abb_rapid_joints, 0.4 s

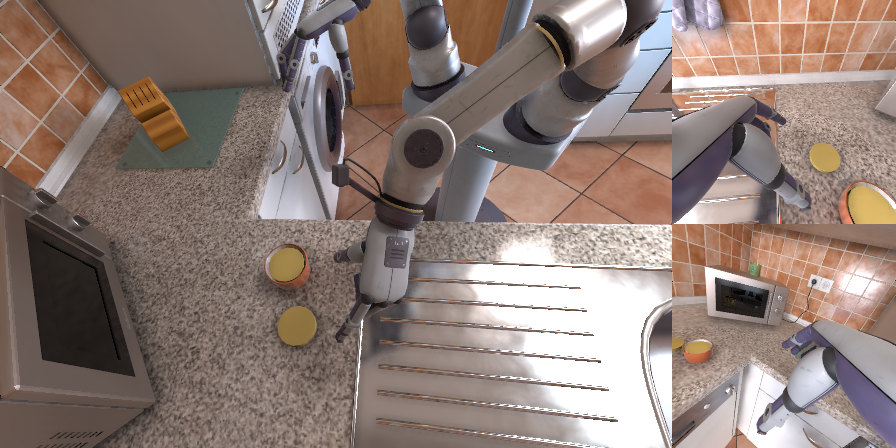R joints -33 1 135 -89 53 134, 467 -166 201, 42 14 -90, 74 -62 25, 106, tips 16 -12 136, 28 115 137, 5 116 138, -18 116 134. L joints -16 43 81 -70 35 121, 741 132 110, 38 -40 -84, -67 -74 6, 71, tips 17 12 136, 28 -114 137, 5 -37 99, -11 -31 88. Camera 826 296 601, -30 -45 -84, -67 73 -15
T_ROB_R: MoveAbsJ [-33.1,0.9,135.0,-89.2,52.6,134.1], vmax, fine, tool0;
T_ROB_R: g_MoveTo 105.6;
T_ROB_R: Set_thumb [16.4,-12.2,135.7];
T_ROB_R: Set_index [28.4,114.7,137.3];
T_ROB_R: Set_middle [5.5,115.7,137.9];
T_ROB_R: Set_ring [-17.6,115.8,133.9];
T_ROB_L: MoveAbsJ [-16.4,42.9,80.6,-70.1,35.3,121.1], vmax, fine, tool0;
T_ROB_L: g_MoveTo 71.3;
T_ROB_L: Set_thumb [16.6,12.4,135.6];
T_ROB_L: Set_index [28.3,-113.8,137.3];
T_ROB_L: Set_middle [5.5,-36.9,99.0];
T_ROB_L: Set_ring [-10.9,-30.8,88.1];

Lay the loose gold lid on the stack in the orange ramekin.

T_ROB_R: MoveAbsJ [-33.0,0.9,135.0,-89.2,52.5,134.0], vmax, fine, tool0;
T_ROB_L: MoveAbsJ [-16.0,54.4,63.3,-61.0,35.7,109.7], vmax, fine, tool0;
T_ROB_L: g_MoveTo 71.4;
T_ROB_L: Set_thumb [16.5,12.1,135.8];
T_ROB_L: Set_index [28.4,-113.9,137.3];
T_ROB_L: Set_middle [5.5,-36.9,98.9];
T_ROB_L: Set_ring [-11.0,-30.6,88.8];
